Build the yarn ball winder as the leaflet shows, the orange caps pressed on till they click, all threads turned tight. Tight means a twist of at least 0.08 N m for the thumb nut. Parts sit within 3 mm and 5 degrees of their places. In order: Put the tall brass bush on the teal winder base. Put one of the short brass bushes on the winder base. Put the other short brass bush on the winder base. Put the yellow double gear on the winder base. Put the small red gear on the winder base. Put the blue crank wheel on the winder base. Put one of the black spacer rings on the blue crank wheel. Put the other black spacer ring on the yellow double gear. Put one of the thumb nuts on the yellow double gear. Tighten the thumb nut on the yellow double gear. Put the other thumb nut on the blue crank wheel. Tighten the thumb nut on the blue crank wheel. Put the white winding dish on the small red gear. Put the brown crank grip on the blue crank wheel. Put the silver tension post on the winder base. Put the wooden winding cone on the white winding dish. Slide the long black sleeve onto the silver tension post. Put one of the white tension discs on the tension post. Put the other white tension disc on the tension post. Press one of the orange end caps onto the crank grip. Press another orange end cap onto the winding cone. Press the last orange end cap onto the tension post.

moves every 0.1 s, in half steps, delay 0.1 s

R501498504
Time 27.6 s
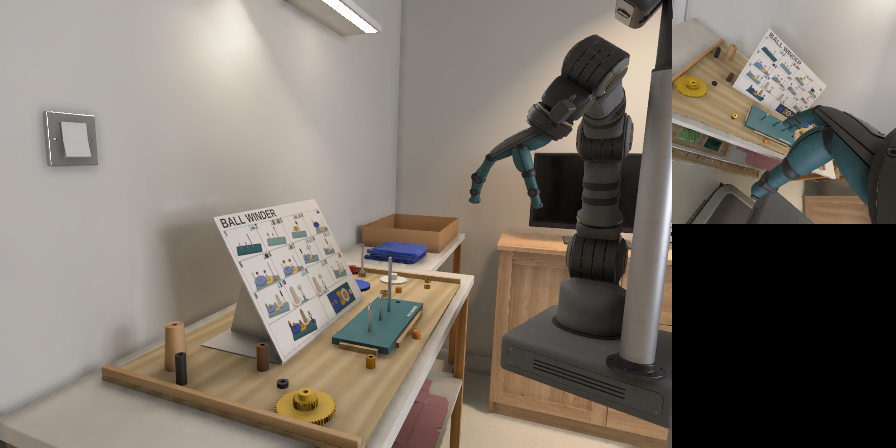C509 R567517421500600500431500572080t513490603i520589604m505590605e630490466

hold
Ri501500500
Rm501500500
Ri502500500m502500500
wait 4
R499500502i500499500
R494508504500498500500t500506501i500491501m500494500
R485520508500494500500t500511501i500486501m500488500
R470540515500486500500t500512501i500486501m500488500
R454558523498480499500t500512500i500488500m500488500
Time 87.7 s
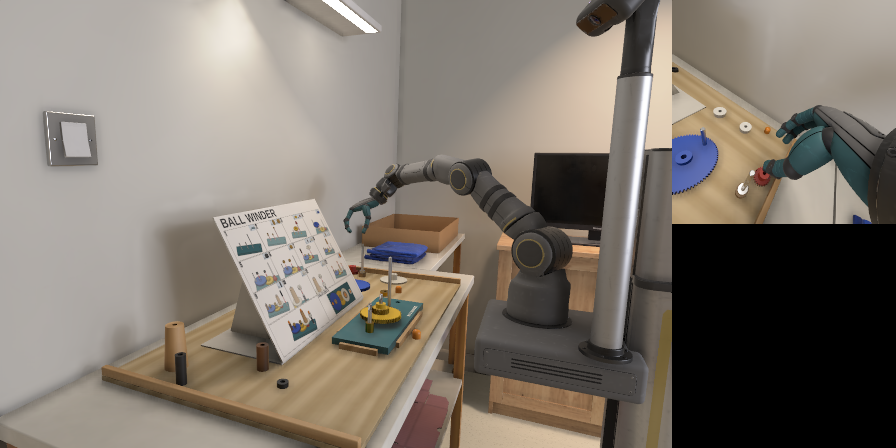C509 R518560600486593467408500539035t513515605i520563606m505563605e588514539

R497600516
R499576502
R499550497
R500524500
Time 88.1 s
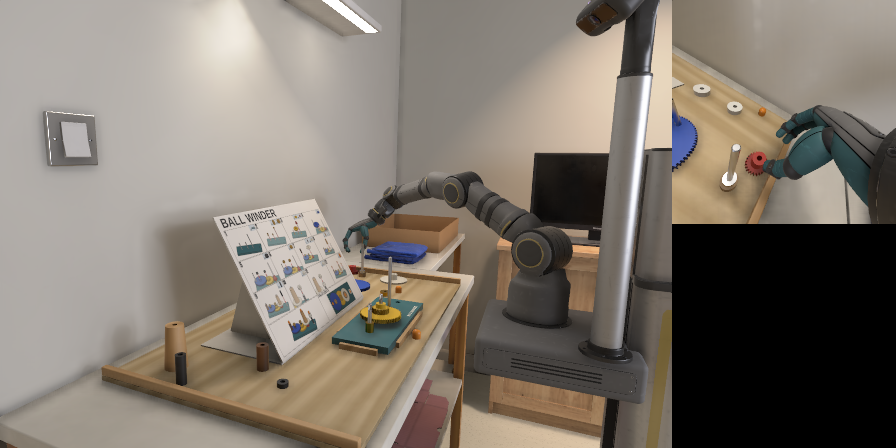C509 R518578605485593467409500541035t513515605i520563606m505563605e586522544

hold
R500500500
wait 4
R499498497
hold
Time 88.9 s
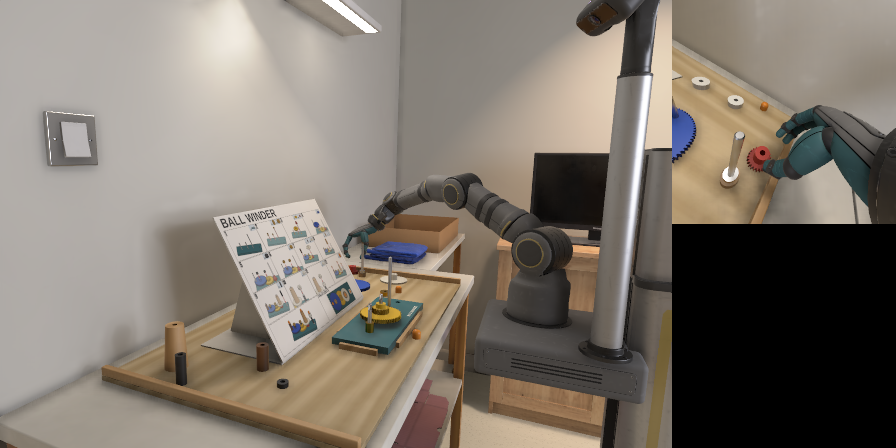C509 R518581605485593468409500541035t513515605i520563606m505563605e586523544

hold
hold
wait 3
R498508499
R496516494
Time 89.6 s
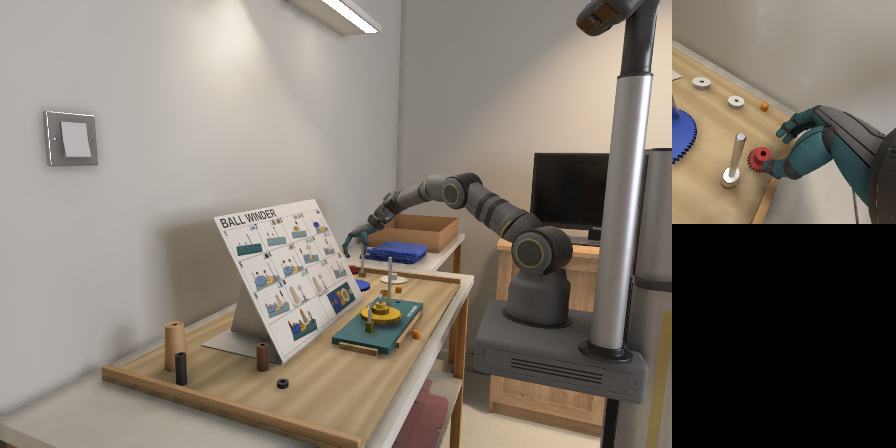C509 R518581604485593468409500541035t513515605i520563606m505563605e586523544

R493528489
R492534487
R495534490
R496528492
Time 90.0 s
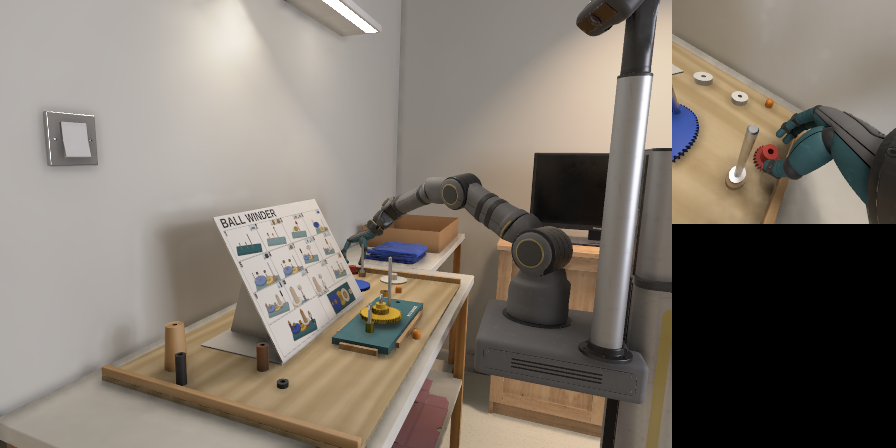C509 R516587602485593468409500541035t513515605i520563606m505563605e585523544

R497520495
R497516495
hold
hold
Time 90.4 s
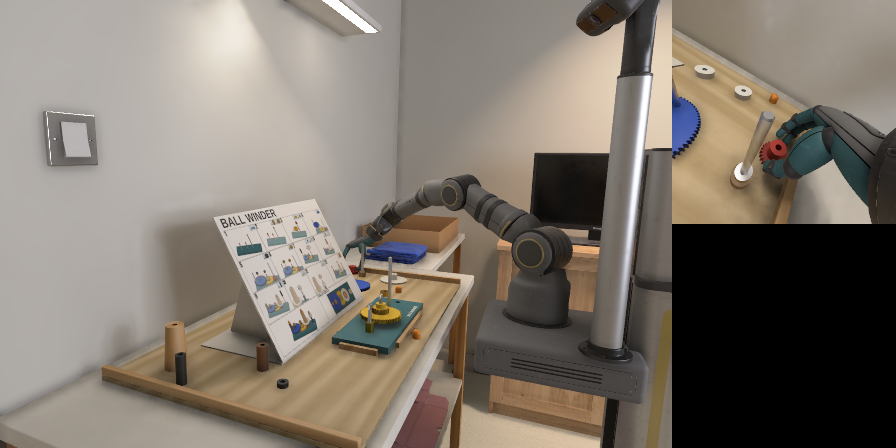C509 R516591601485593468409500541035t513515605i520563606m505563605e585524544

hold
Rt500504500i500496500m500497500
Rt500506500i500494500m500495500
Ri500494500m500495500
Rt500505500i500494500m500495500
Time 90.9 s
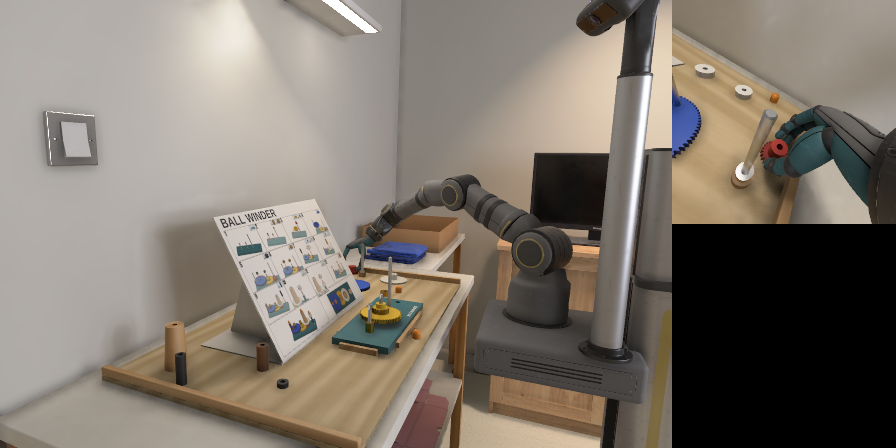C509 R516591601485593468409500541027t513519605i520559606m505560605e585524544

Rt500505500i500494500m500495500
Rt500505500i500494500m500495500
Rt499500500i500494500m500500499
Ri500494500m500501500
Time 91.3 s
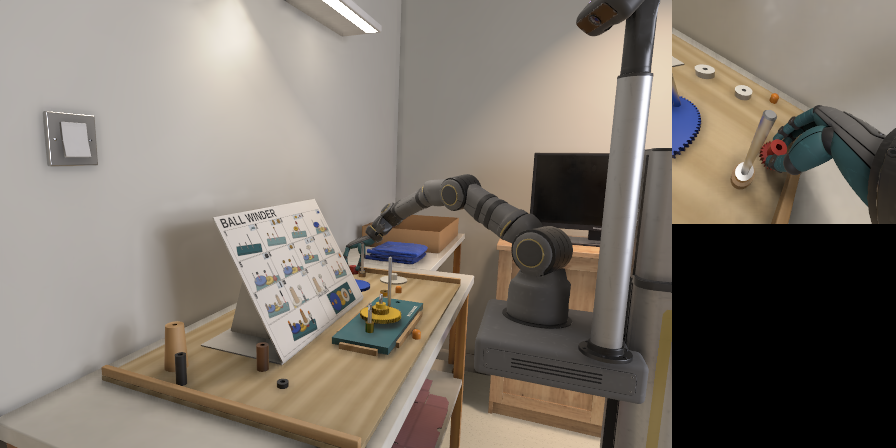C509 R516590601485593468409500541019t513522605i520552606m506556606e585524544

Rt500506498i500498499m500497499
Rt501513497i499497498m500494499
Rt502518495i498495497m500492497
Rt501517495i498493497
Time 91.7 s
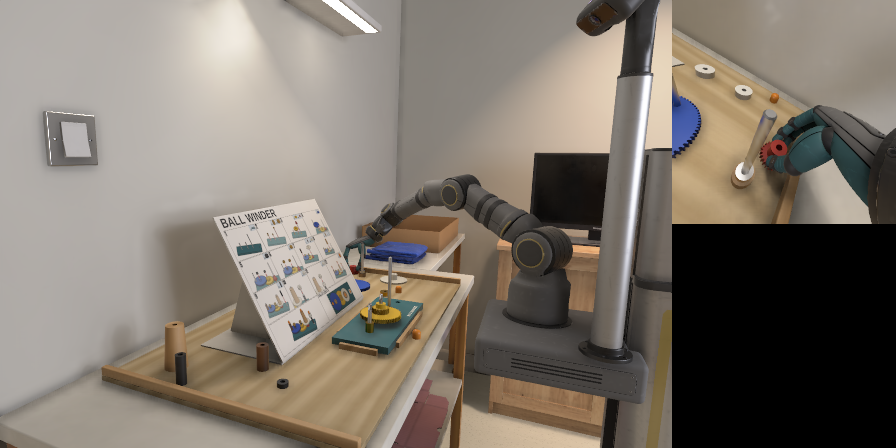C509 R516591601485593468409500541019t513522605i520551605m506556605e585524544

Ri499493498m499492497
hold
hold
hold
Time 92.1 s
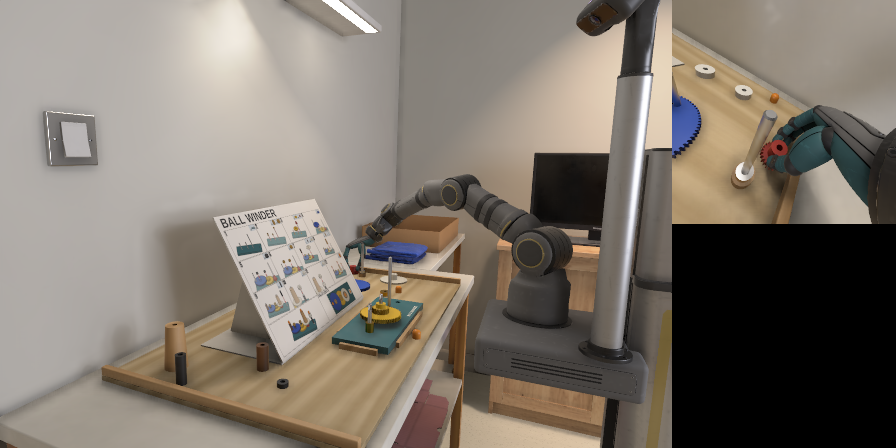C509 R516591601485593468409500541018t512523605i520550605m505557605e585524544

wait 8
R500490500
R496480499
R481464487500498500500
R463458473500494500500
